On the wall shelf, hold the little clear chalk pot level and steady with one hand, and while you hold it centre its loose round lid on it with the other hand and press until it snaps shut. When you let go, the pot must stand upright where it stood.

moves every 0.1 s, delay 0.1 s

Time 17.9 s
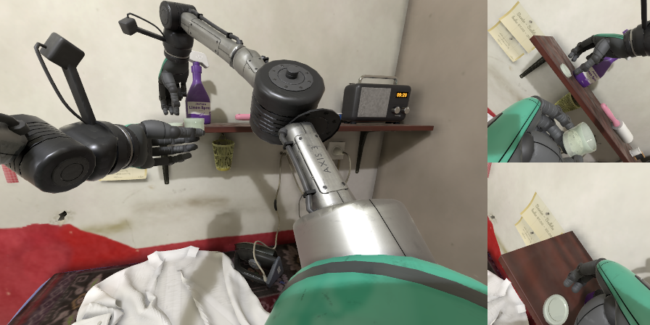C515 R450502390505600505443498582062t515508624i524585626m506585625r490540566l479539559e516500323 L476513343578500563562486423019t515474625i521427626m504452624r488447622l472445609e449488213

R501519506t500503500i500499500m500498500
R501517503t499499500m500499500
R501512501
R501506499t500499500
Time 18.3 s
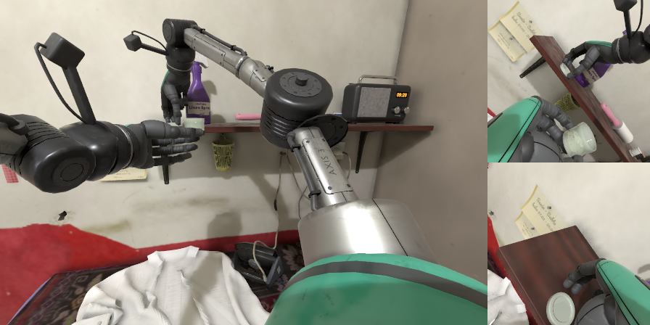C515 R450509392505600505443499582057t515511624i524584626m506583626r490540566l479539559e520502326 L476513343578500563562486423019t515474625i521427626m504452624r488447622l472445609e449488213

hold
R500505501i500498500
hold
Ri500496500
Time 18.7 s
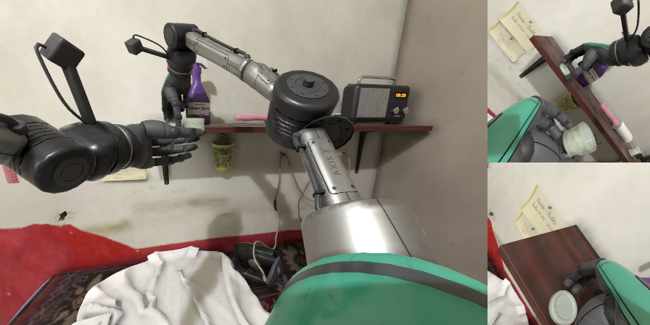C515 R450510392504600506443497582059t515510624i524586625m506583626r490540566l479539559e522503327 L476513343578500563562486423019t515474625i521427626m504452624r488447622l472445609e449488213

Rt500505500i500495500m500495500
Ri500495500
Rm500495500
Rt500504500m500495500
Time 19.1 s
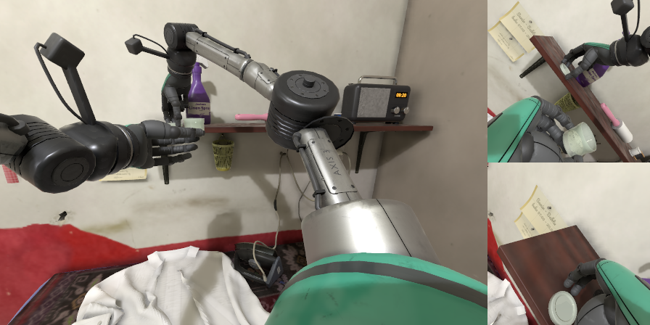C515 R450510393504600506443497582053t515513625i524585625m506579626r490540566l479539559e522503327 L476513343578500563562486423019t515474625i521427626m504452624r488447622l472445609e449488213

Rt500504500m500494500
Rt500499500m500494500
Ri500499500m500494500
Rt500505499i500498500m500498499
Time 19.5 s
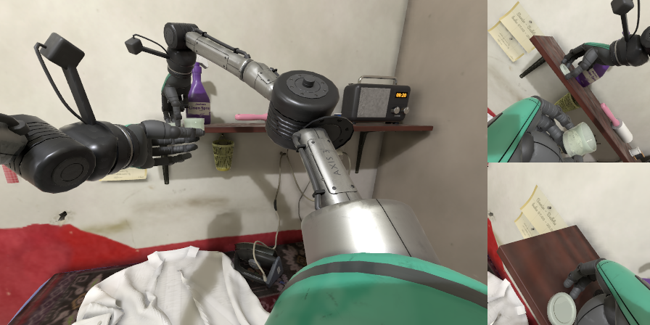C515 R450510393504600506443497582050t515513625i524584625m506573626r490540566l479539559e522503327 L476513343578500563562486423019t515474625i521427626m504452624r488447622l472445609e449488213

Rt501514498i500494500m500496498r500500498l500501498
Rt501521497i499490500m500493498r500500497l500500497
R500500500t501521497i499488500m500492498r500500497l501500497
R501492500t501521496i499488499m500490497r500500497l501501498
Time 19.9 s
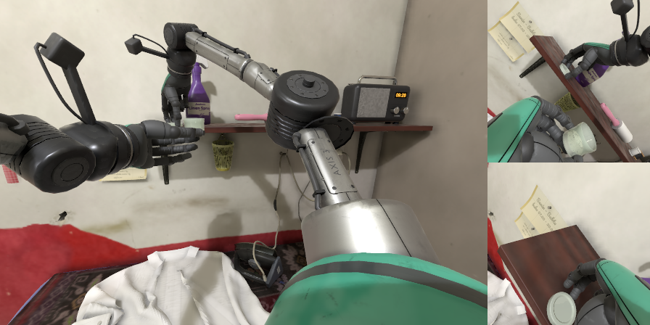C515 R450509392504600506443497582046t516516624i523582625m506573625r490540563l479539557e522503327 L476513343578500563562486423019t515474625i521427626m504452624r488447622l472445609e449488213

R504485492t500521495i500493499m499486496r500500497l501501498
R511481477500501500500t499520496i500493499m499484496r500500497l500500498
R520482462500503500500t499519496r500500497l500500498
R527486453500504500500
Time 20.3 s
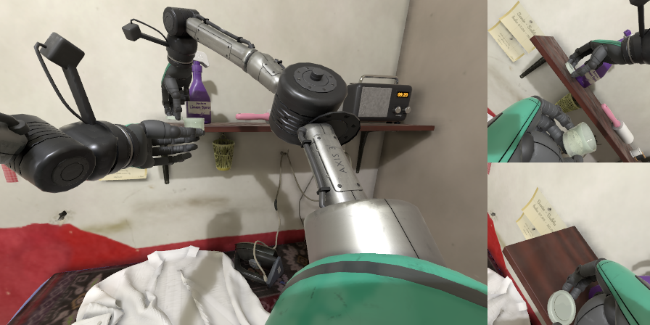C515 R454504386504600506444498583041t516519624i523576625m506574626r490540560l479540554e524501324 L476513343578500563562486423019t515474625i521427626m504452624r488447622l472445609e450488212

R529489450500504500500i500494499m500485495r500501498l500501498
R528491450499504500500
R526492451499504499500
R525493451499504499500t499520496r499501499l500501499
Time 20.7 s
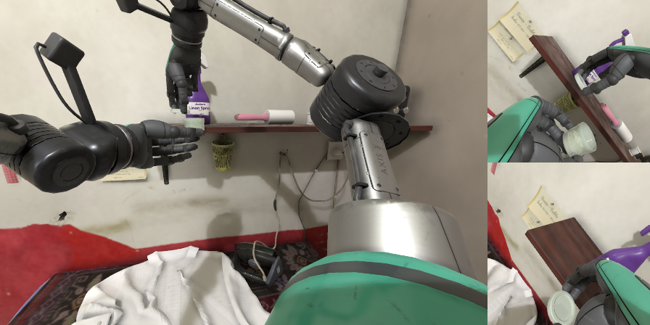C515 R464500367504600506449497586041t516518624i523575625m506573626r490541558l479541552e540499323 L476513342578500563562486423019t515474625i521427626m504452624r488447622l472445609e449488213

R525492452499504499500
R526492453499504499500
R522496461499503499500r500501499
R514504474
